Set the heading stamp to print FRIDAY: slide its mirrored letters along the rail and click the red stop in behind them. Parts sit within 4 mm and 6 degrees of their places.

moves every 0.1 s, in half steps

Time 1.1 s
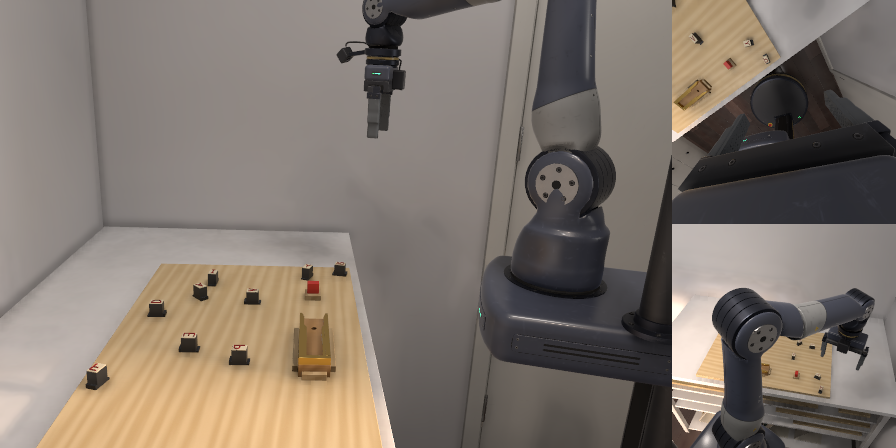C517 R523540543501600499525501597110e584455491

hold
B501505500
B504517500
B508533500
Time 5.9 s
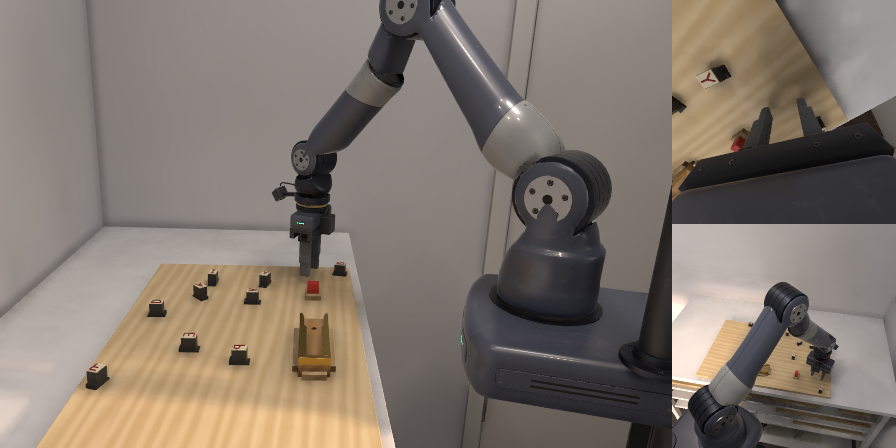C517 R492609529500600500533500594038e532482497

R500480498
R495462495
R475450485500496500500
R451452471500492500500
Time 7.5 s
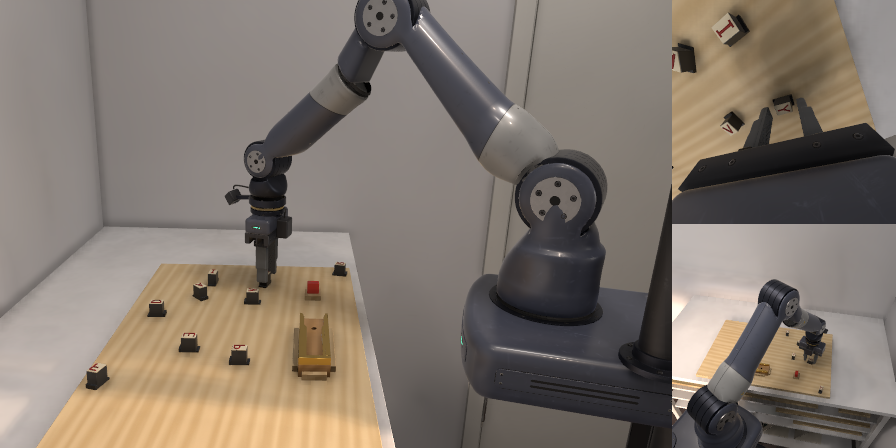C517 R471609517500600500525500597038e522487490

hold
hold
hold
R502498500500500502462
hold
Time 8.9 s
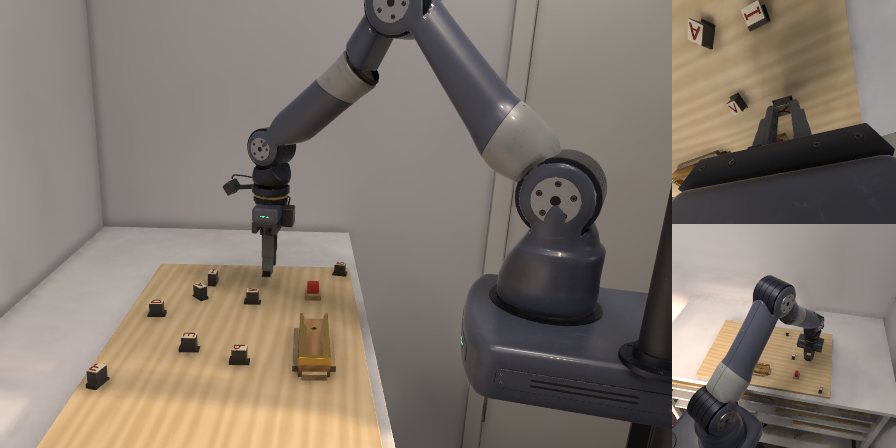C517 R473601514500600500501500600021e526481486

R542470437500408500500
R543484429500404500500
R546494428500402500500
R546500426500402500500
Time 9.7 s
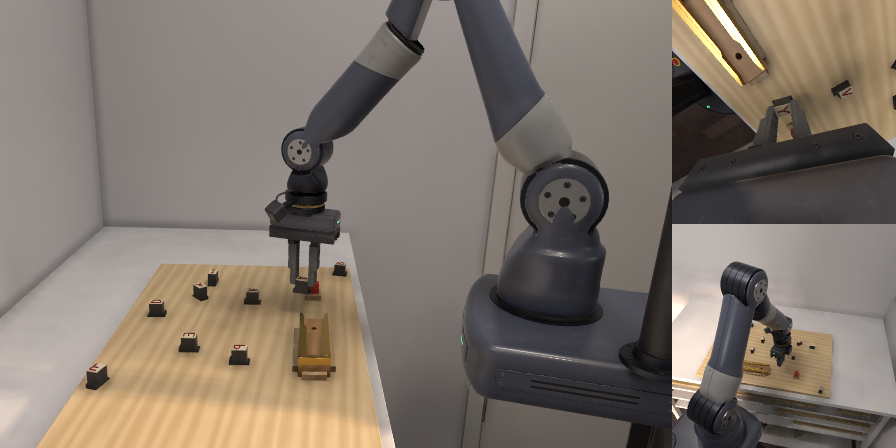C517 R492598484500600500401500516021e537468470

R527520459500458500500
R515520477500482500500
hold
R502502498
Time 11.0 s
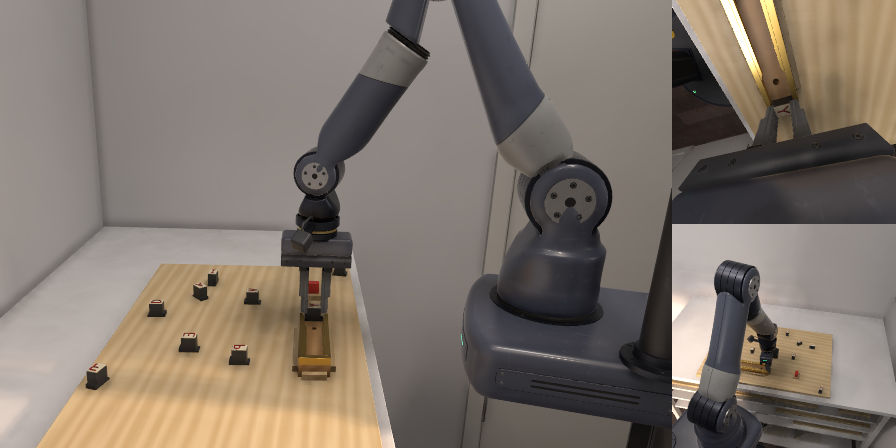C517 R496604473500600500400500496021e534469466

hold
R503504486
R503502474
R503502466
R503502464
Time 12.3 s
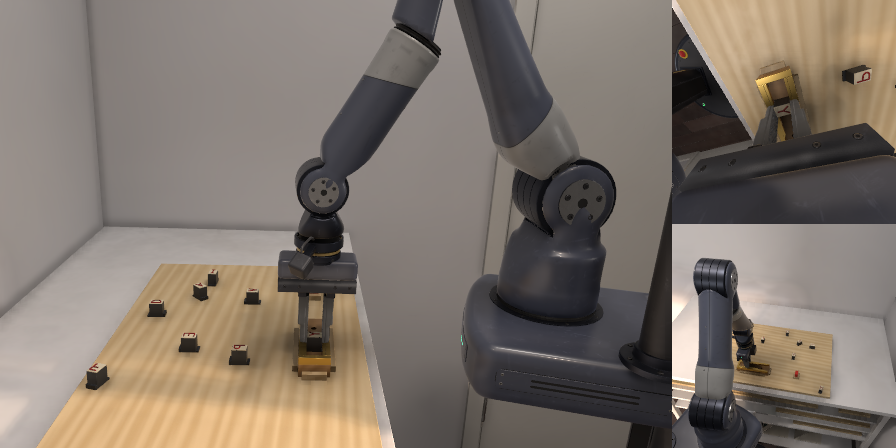C517 R497604446500600500400500496021e534468451

R504498460
R501498476
R500498490
hold
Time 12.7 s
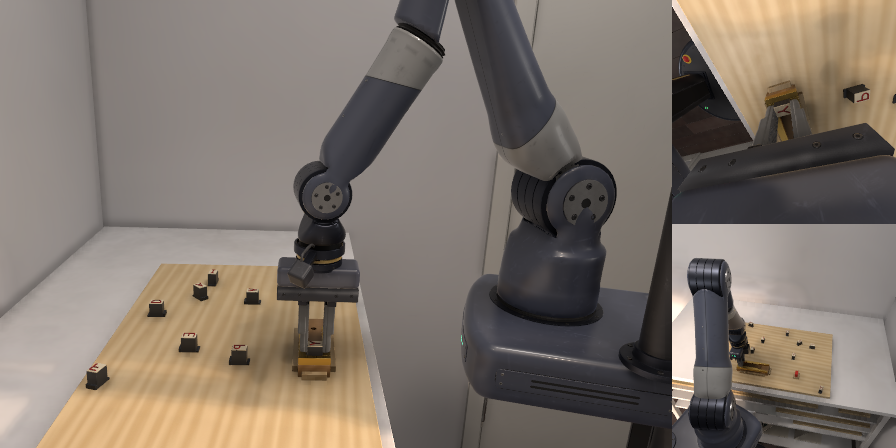C517 R497604441500600500400500496021e534468447

hold
R502498500500500500500
hold
hold
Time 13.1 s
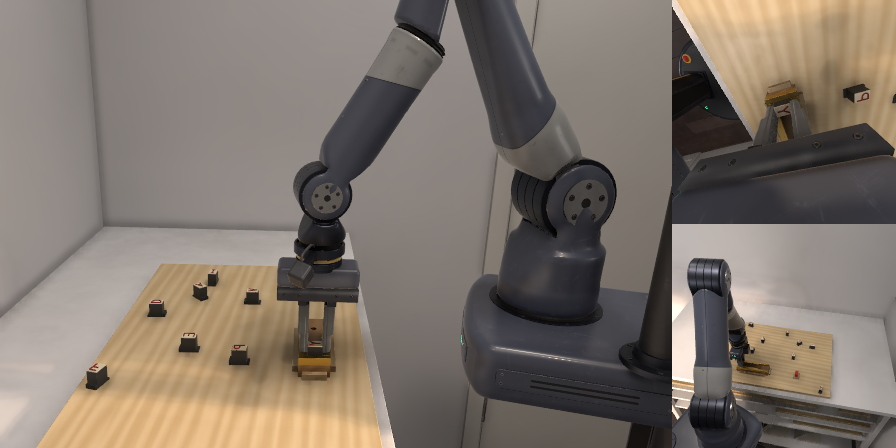C517 R497604441500600501400500496021e534468447

hold
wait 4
R502498500500500500517
hold
hold
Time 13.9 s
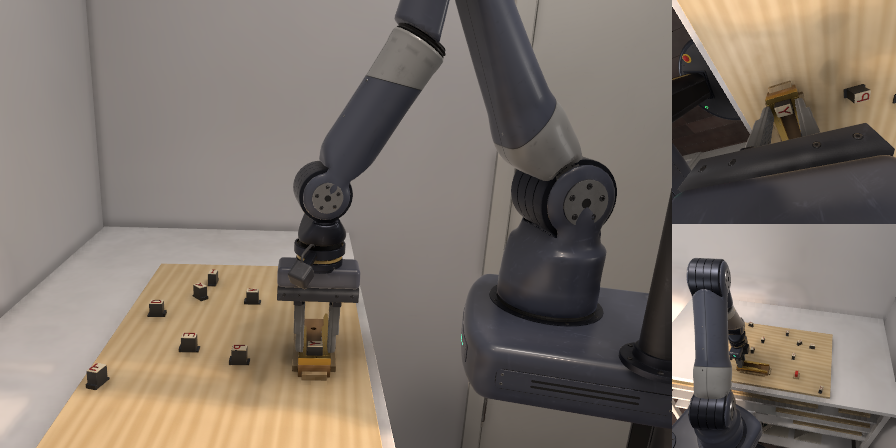C517 R497604441500600501400500496038e535468447

hold
R500496502
R498482502498500502500
R492468509498502502500
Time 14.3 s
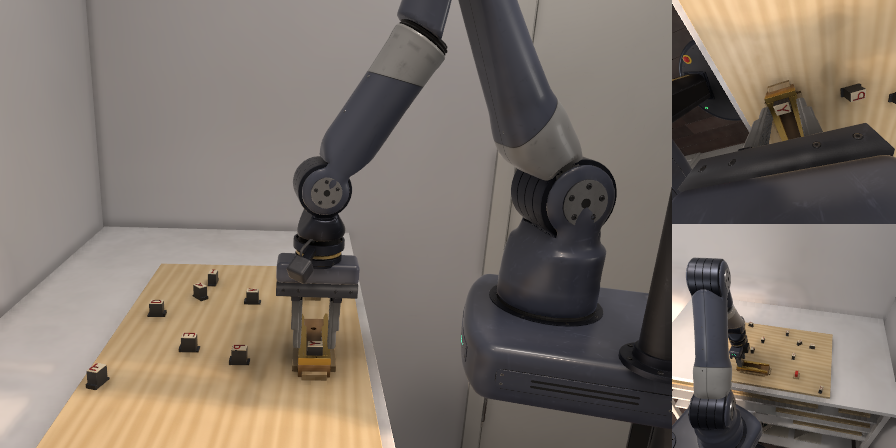C517 R497601441499600500400499496038e536468447

R473464531500510500500
R447470557500520500500
R426482579500532500500
R418494589500538500500
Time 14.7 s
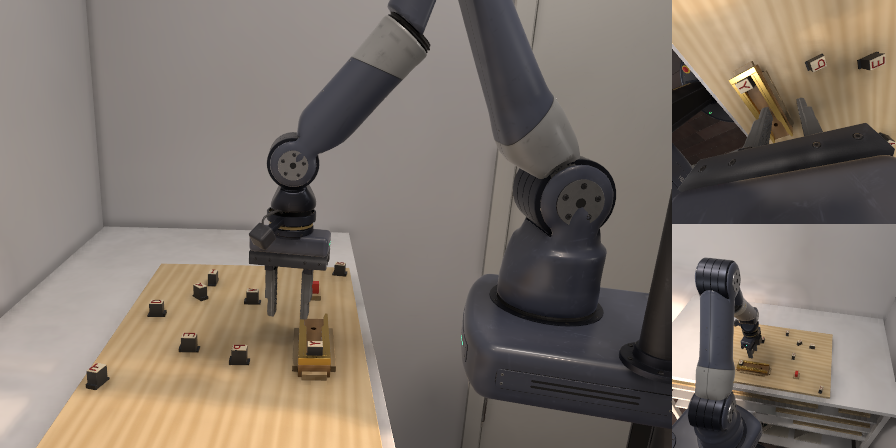C517 R484596454500600500401500514038e535467454

R413498592500542500500
R413498594500542500500
R413498594500542500500
R411498596502542500500
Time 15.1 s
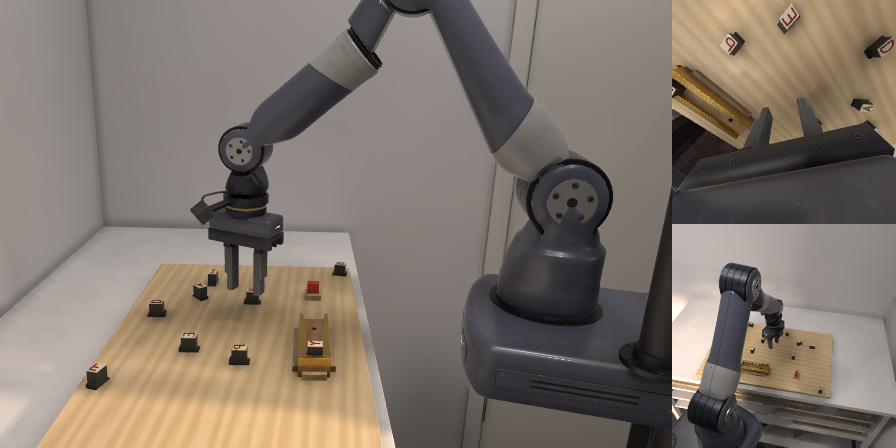C517 R465596474500600500410501544038e526475464

R411498594502542502500
R416502591500540502500
R419508587500538502500
R429518577502532500500
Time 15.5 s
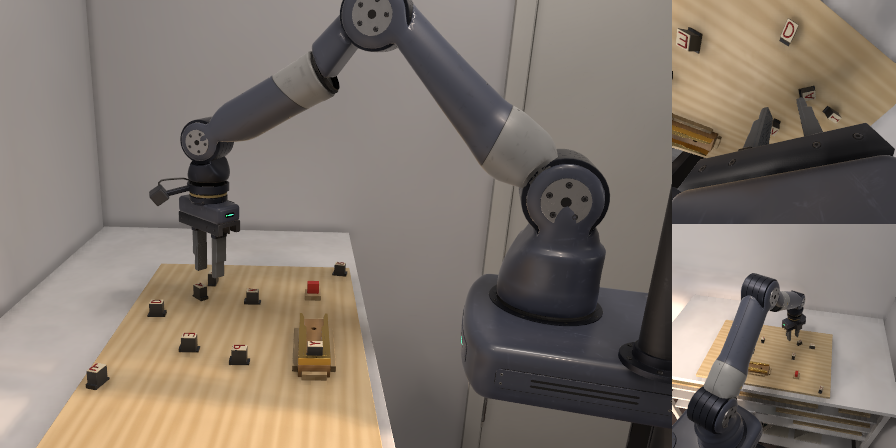C517 R447597494500600500427500568038e515487474

R453526549502518500500
R476528526
R492516509
hold
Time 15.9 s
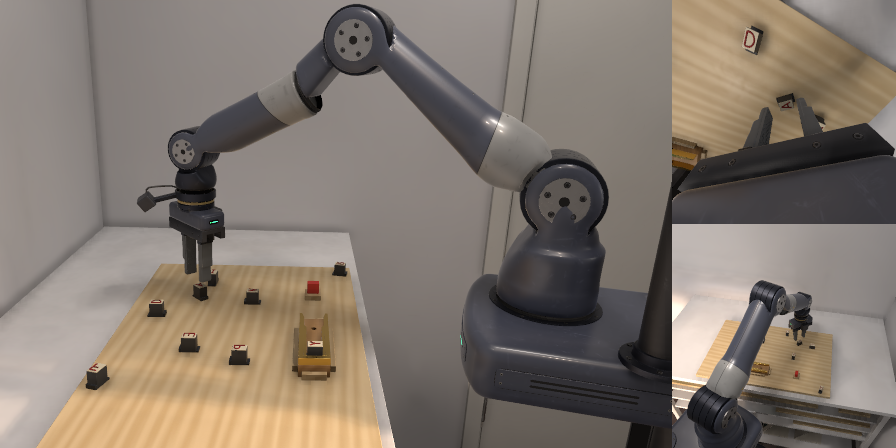C517 R442602499500600500431500572038e510496478

R502500500
hold
R502502500
R502514502
R502526502
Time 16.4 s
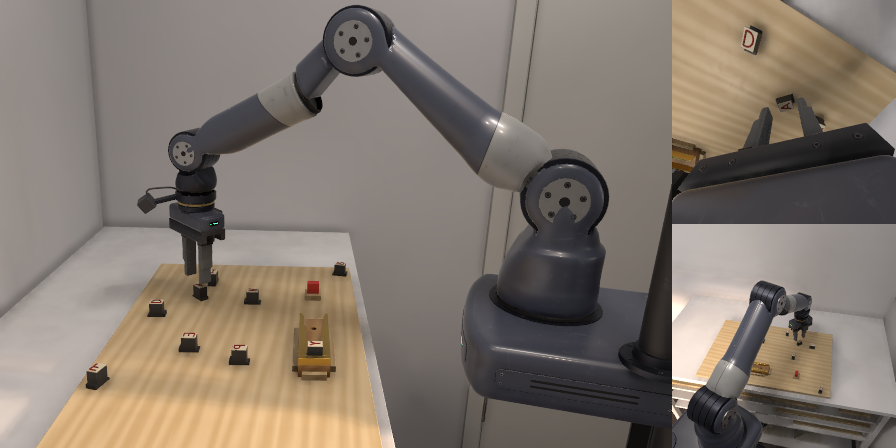C517 R442604499500600500431500572038e509496479

R502532502
R502528500
R502516500
R502504500
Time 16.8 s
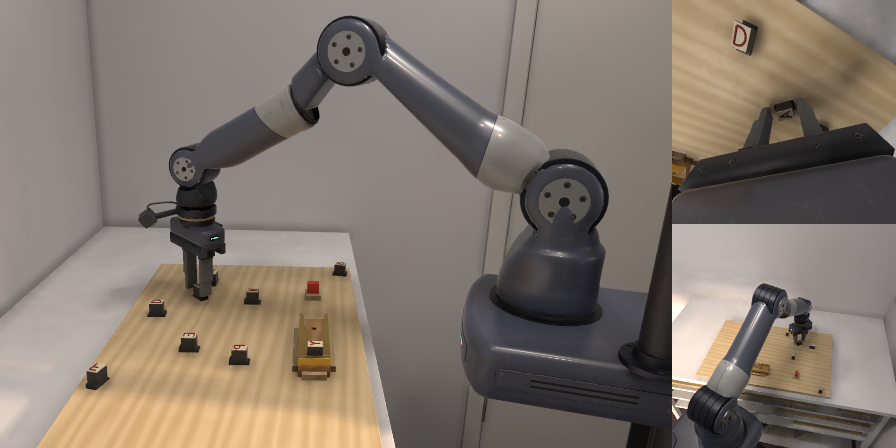C517 R442610499500600500431500572038e508500479

hold
hold
R502498500500502502462
hold
R502498500500500500500
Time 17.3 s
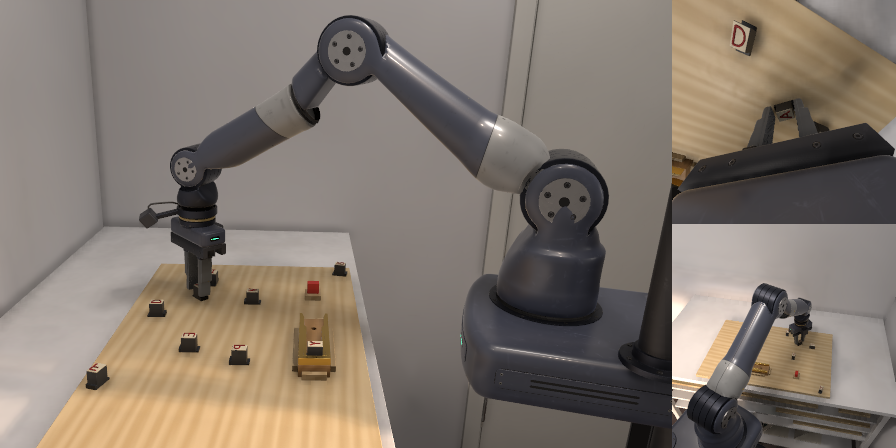C517 R442610499499600500431499572026e508499479

hold
hold
hold
R502494500
R504476499500506500500
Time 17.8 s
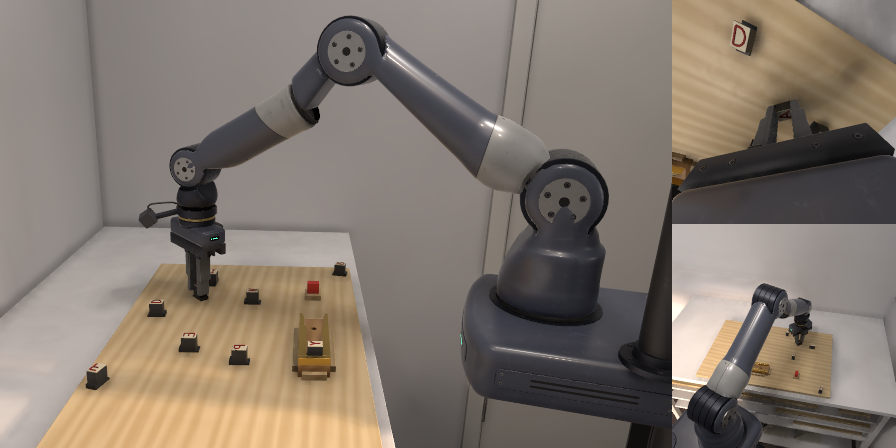C517 R442609499500600500431500572021e508499479

R511458496500518500500
R529448490500546500500
R548448483498572500500
R565460475498588500500
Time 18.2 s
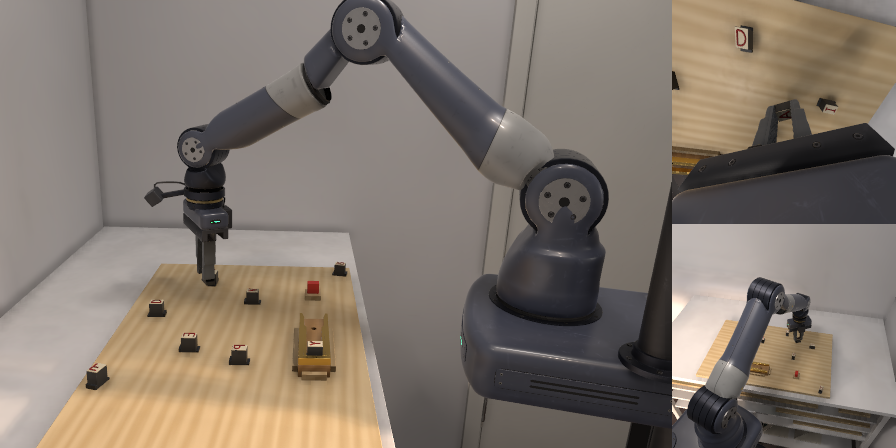C517 R448599497500600500457500590021e514490477

R576478471498596500500
R580490470500598500500
R580496470500598500500
R580500470498598500500
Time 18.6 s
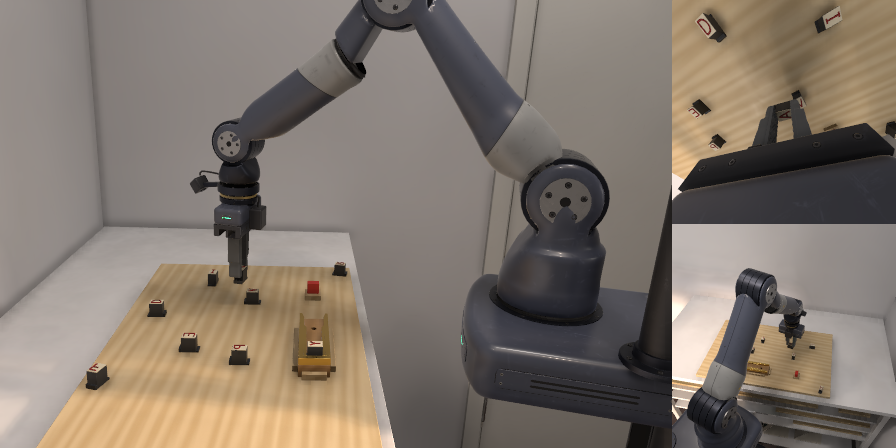C517 R464596491500600501528499596021e523479473

R582500470498598500500
R582500470498598500500
R580500470500598502500
R578502467500598502500
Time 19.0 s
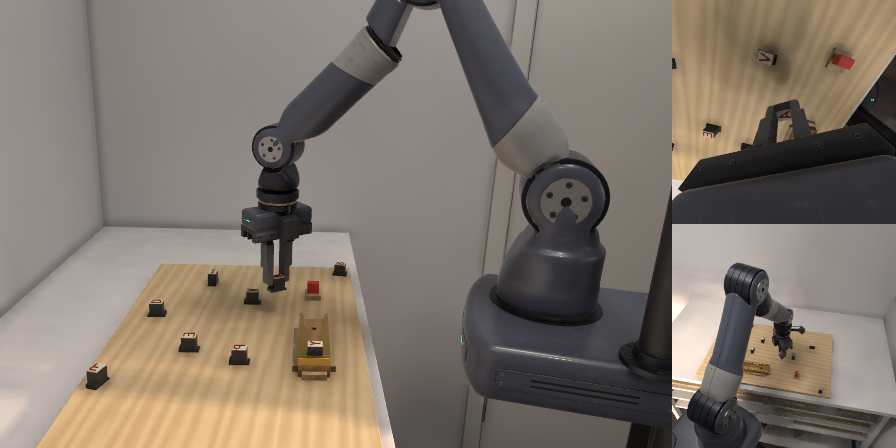C517 R481597484500600501585500553021e532471470

R577508465498592500500
R565524460498564500500
R549534461498536500500
R528532471
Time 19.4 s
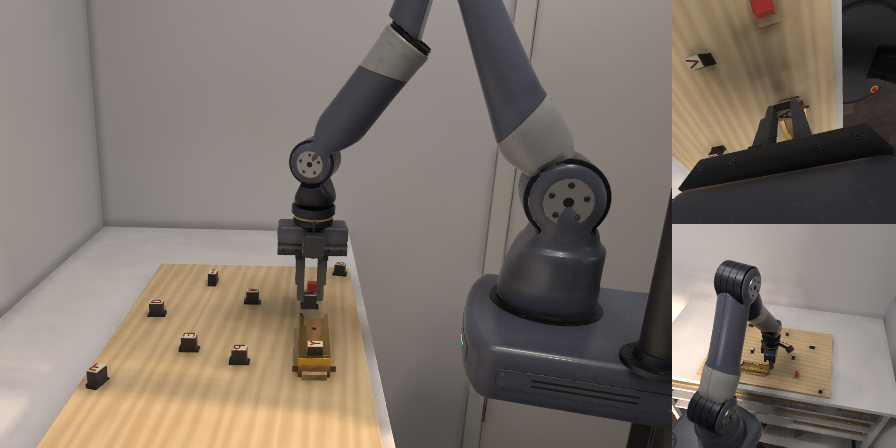C517 R495601475500600500600500505021e535468467

R510524482500504500500
R502512492
hold
hold
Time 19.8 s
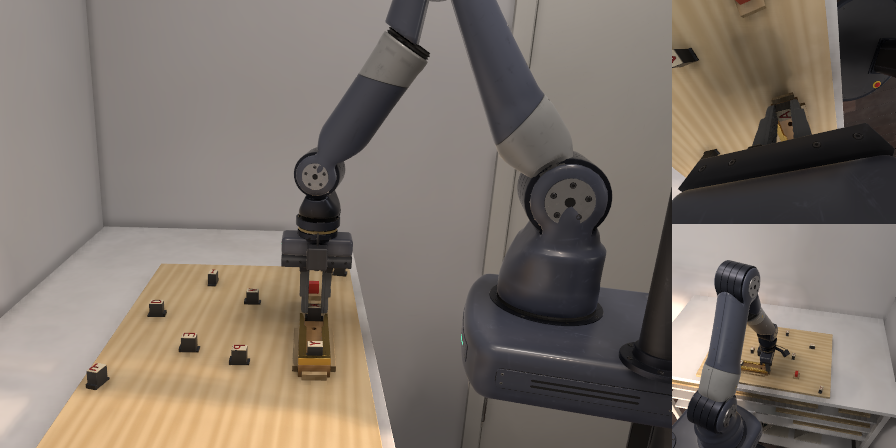C517 R496604473500600500600500503021e533469466

R501502486
R502502472
R501502464
R504502462
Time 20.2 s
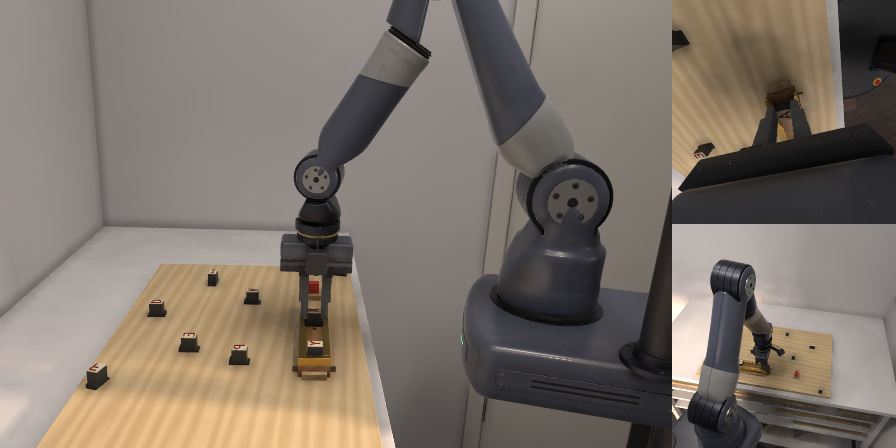C517 R496604467500600501600500503021e533469463

R504502460
R503502456
R503502447
R505500438
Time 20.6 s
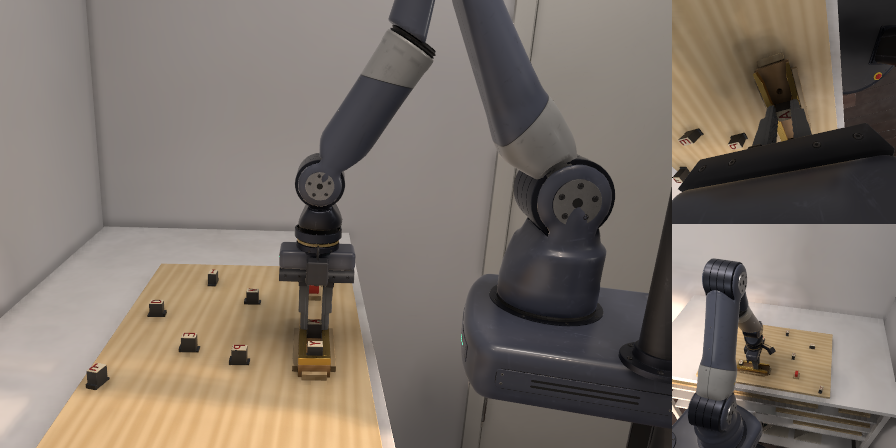C517 R497604457500600501600500503021e533469457

R503500435498500502500
R502498439
R503498456
R504498472
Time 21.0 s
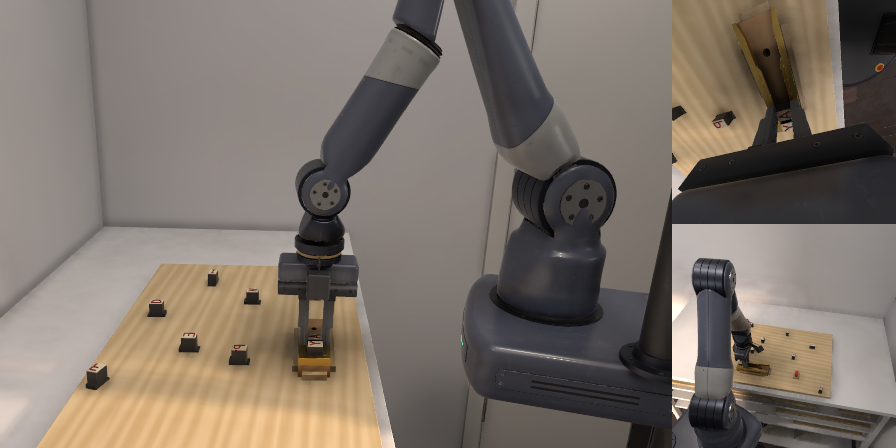C517 R497604446500600500600500503021e534468450

R502498488
hold
hold
R502498500500500500500
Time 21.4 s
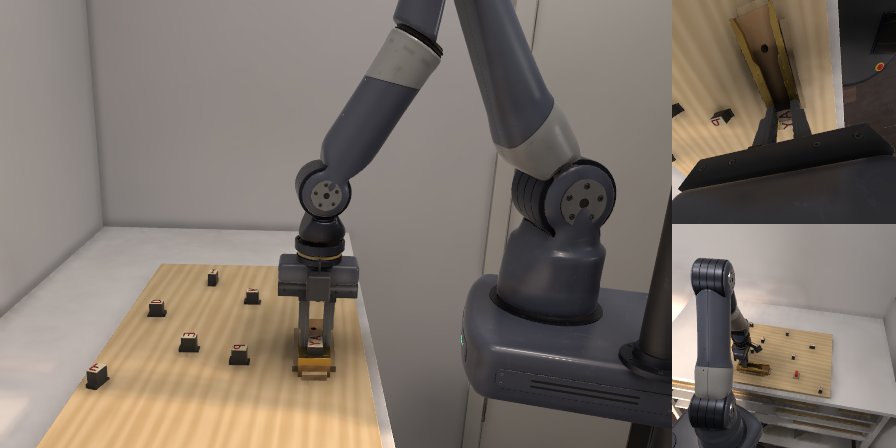C517 R497604445500600501600500503021e534468449

hold
hold
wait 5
R502498500500500500517
hold
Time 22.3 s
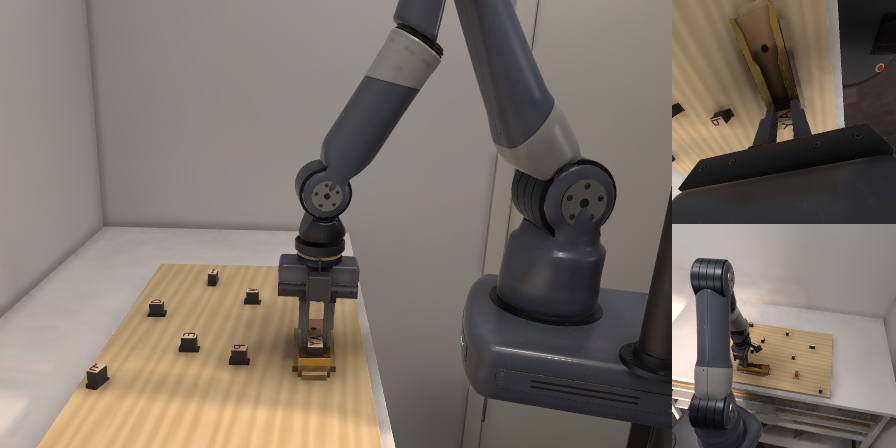C517 R497604445499600502600500504021e534468449

hold
hold
hold
hold
hold
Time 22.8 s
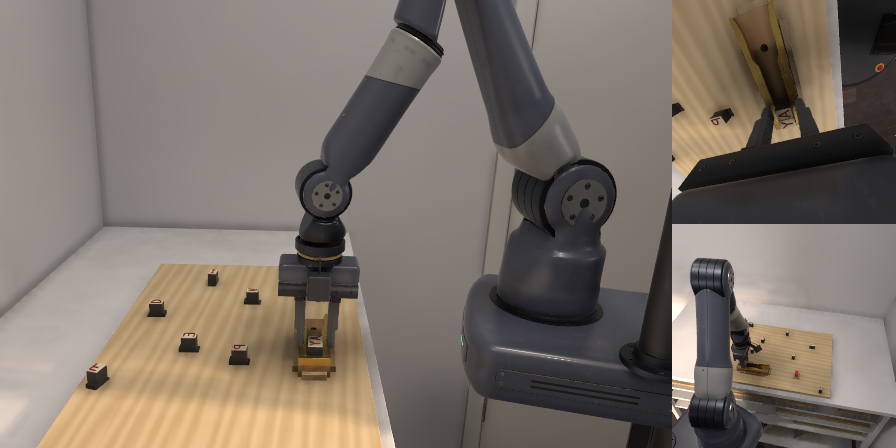C517 R497604445500600501600500504037e534468449

hold
R500496502
R498482502498498500500
R489466504498490500500
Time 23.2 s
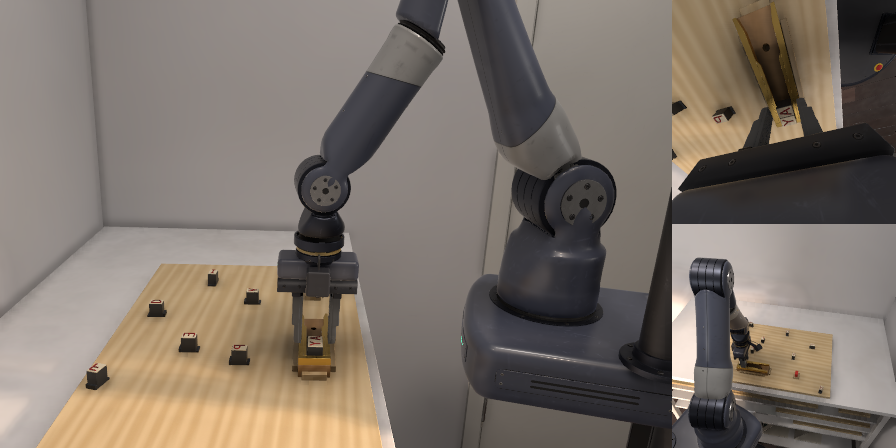C517 R497601445500600501600500505038e535468450

R468464516498468500500
R447472528500442500500
R438484534500422500500
R433492535502408500500
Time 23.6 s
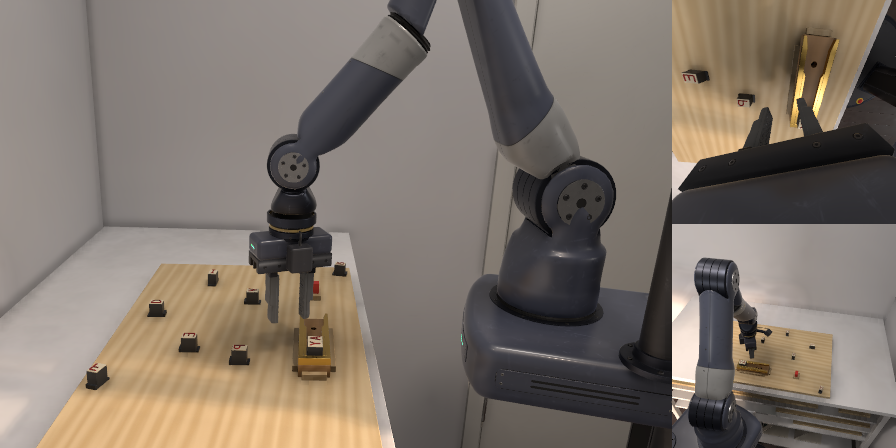C517 R485596451500600500587500549038e535467453

R433496535502404500500
R433498535502402500500
R433498535502402500500
R433498535502402500500
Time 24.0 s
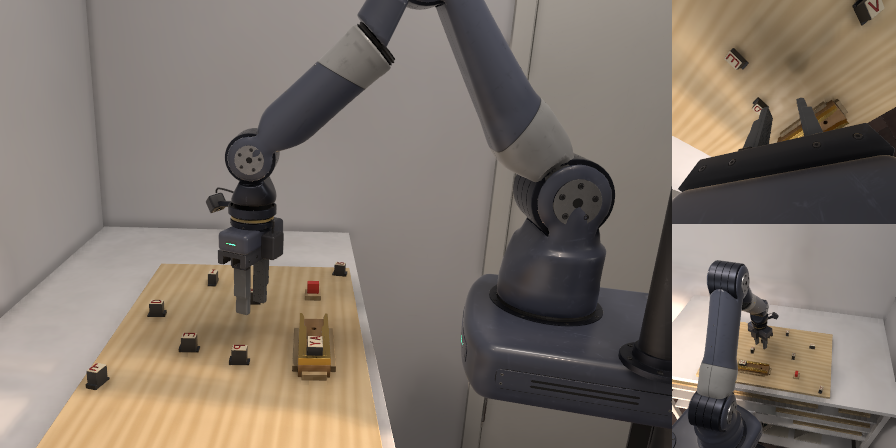C517 R470596458500600500532500595038e528473457

R434498533500402500500
R433498535500402500500
R433498535502404500500
R433498535502402500500
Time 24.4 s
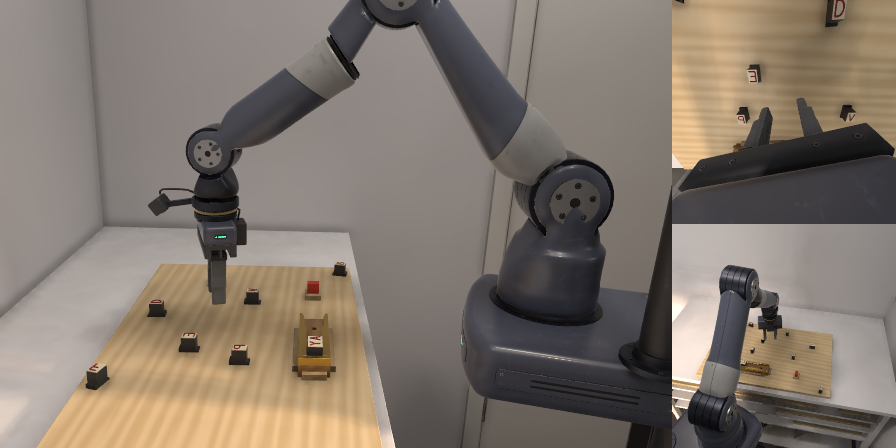C517 R456596466501600500461500592038e520479461

R434500533502402500500
R433500535500402502500
R435498536500402502500
R435500536502404500500
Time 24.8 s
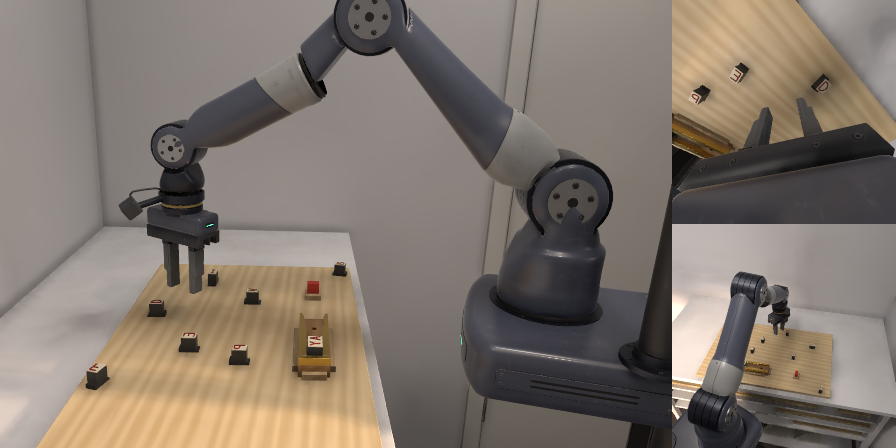C517 R441596473501600499409501542038e512488464

R433508535502408500500
R438516532502420502500
R456526524500448502500
R474528515500474500500
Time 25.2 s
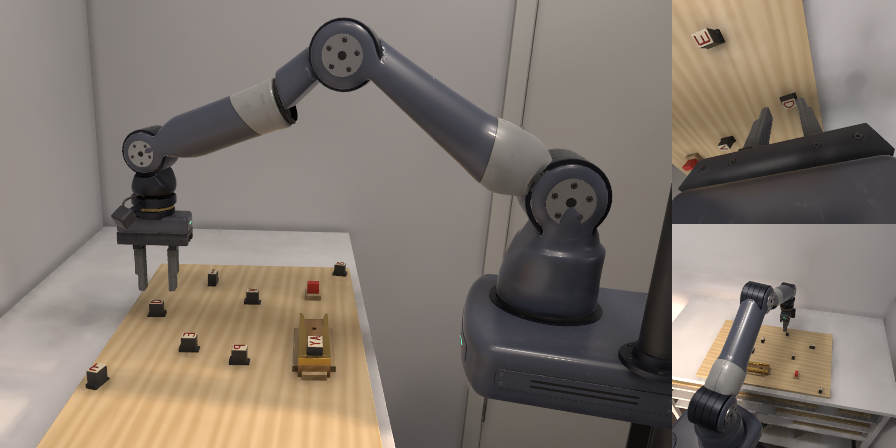C517 R430601479501600500400501494038e504501468

R489518506
R498504502502498502500
hold
hold
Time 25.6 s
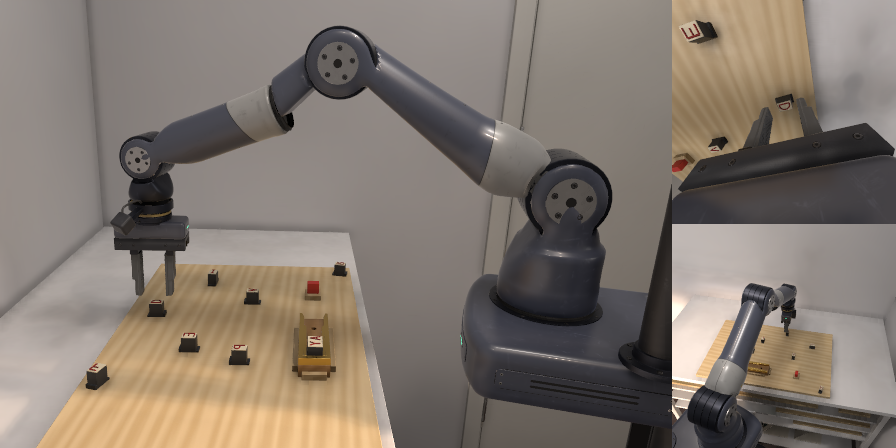C517 R429602480500600500400500492038e503503468

R502512502500502500500
R502526502
R502534502500502502500
R502528500
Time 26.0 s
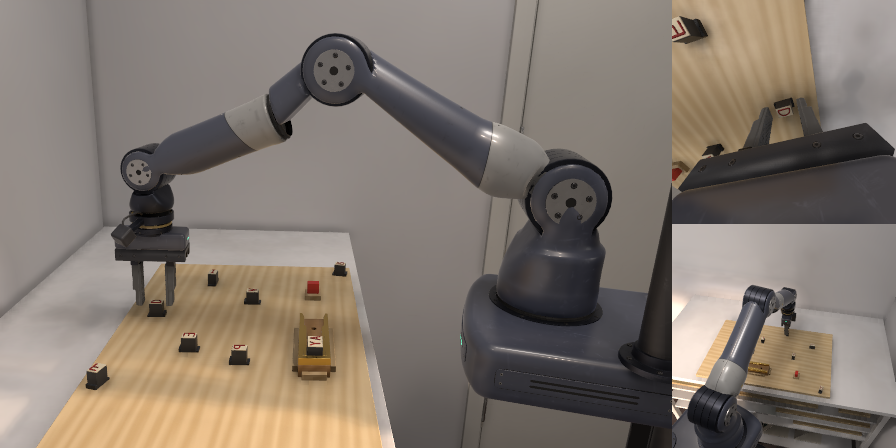C517 R429608480500600500400500493038e502506468

R502518500
hold
hold
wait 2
R502498500500500500462
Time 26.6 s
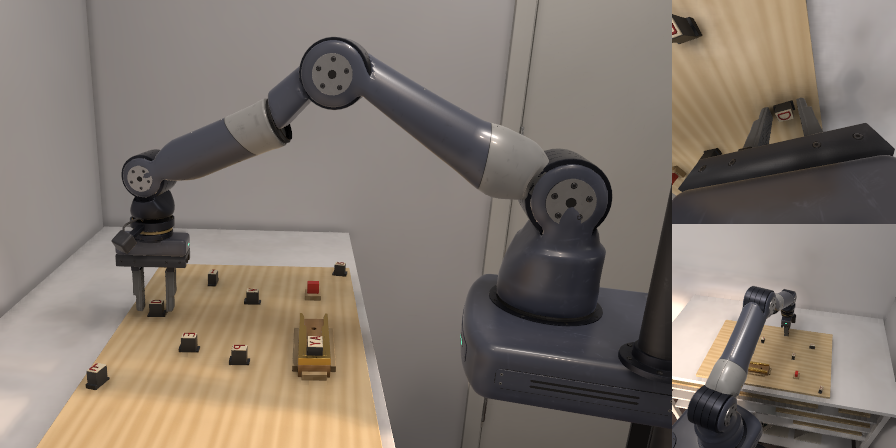C517 R428610480500600500400500493038e501507469

hold
hold
hold
hold
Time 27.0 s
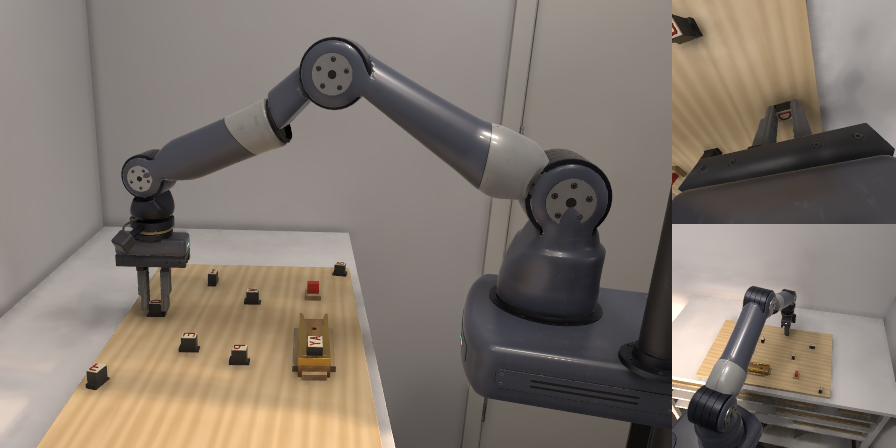C517 R428610480500600500400500493021e501507469

hold
R502496500
R504480501500504500500
R508462500500514500500
R522450501498540500500
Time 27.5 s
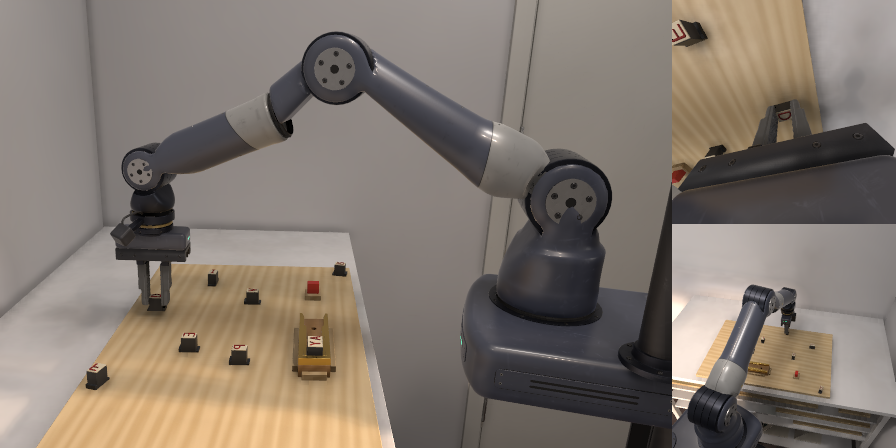C517 R429606480500600500400500498021e502504468

R537448499498566500500
R551456500500582500500
R561472500500590500500
R567484500498592500500
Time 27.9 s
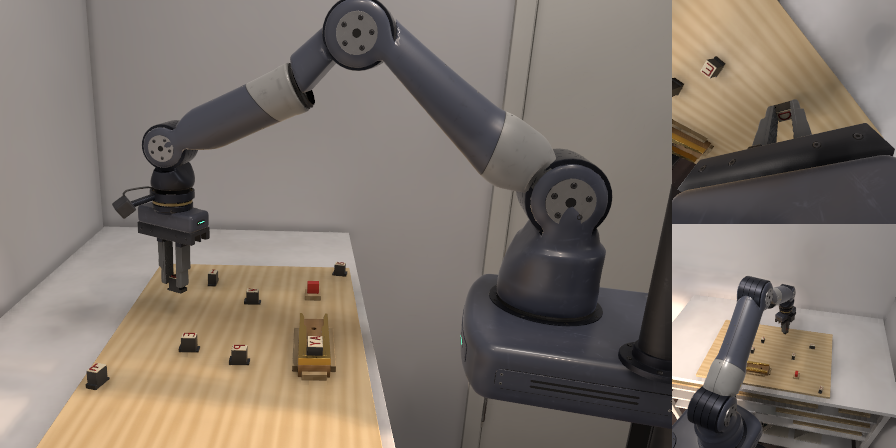C517 R439597480499600500415499552021e510492468

R567492500498592500500
R567496500498592500500
R569498500498594500500
R569498500500594500500
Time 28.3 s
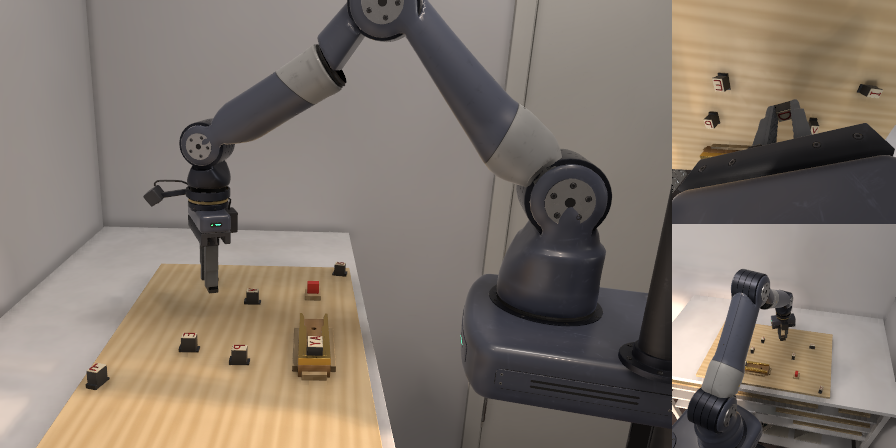C517 R453596479500600500469500595021e518482468

R567500500500592500500
R569500500498594500500
R569498500498594500500
R567498500498592500500
